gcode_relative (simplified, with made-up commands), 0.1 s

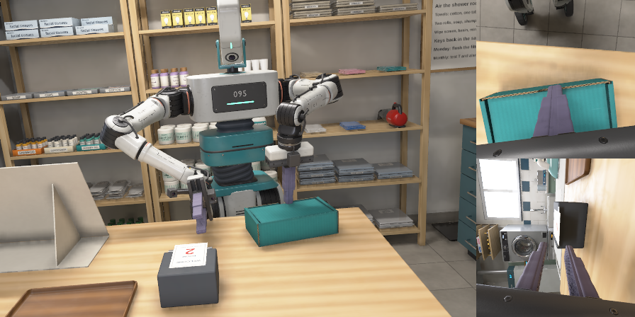R 633 -261 93, 97 -20 -12, -9 14 -99, 31. L 519 23 75, -18 1 -98, 3 100 0, 0. Base. Camera 1659 -410 497, -94 24 -23, 26 96 -7

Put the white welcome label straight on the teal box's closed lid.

T1 G91 G1 X6.2 Y-5.7 Z0.6 A-2.1 B0.2 C-0.6 S31.0
T2 G91 G1 X0.0 Y0.0 Z0.0 A0.0 B0.0 C0.0 S4.1
